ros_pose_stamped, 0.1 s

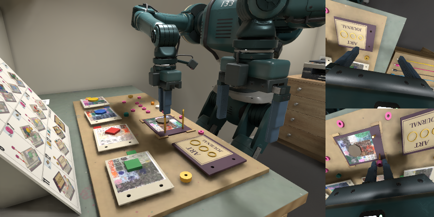R 402 135 898, 1 0 -100, 0 100 0, 17. L 366 399 945, 0 0 -100, 0 100 0, 110. Base. Camera 664 649 1097, -42 -85 -32, -90 45 -1
right_pose: {position: {x: 0.4019, y: 0.1346, z: 0.8978}, orientation: {x: -0.002, y: 1.000, z: -0.001, w: 0.003}}
right_gripper: {position: 0.0172}
left_pose: {position: {x: 0.3658, y: 0.3990, z: 0.9454}, orientation: {x: -0.001, y: 1.000, z: 0.000, w: 0.000}}
left_gripper: {position: 0.1100}
base: {forward: 0.0000, left: 0.0000, turn_left: 0.000}

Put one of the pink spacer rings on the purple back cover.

right_pose: {position: {x: 0.4019, y: 0.1345, z: 0.8801}, orientation: {x: -0.002, y: 1.000, z: -0.001, w: 0.003}}
right_gripper: {position: 0.0114}
base: {forward: -0.0002, left: -0.0001, turn_left: 0.000}
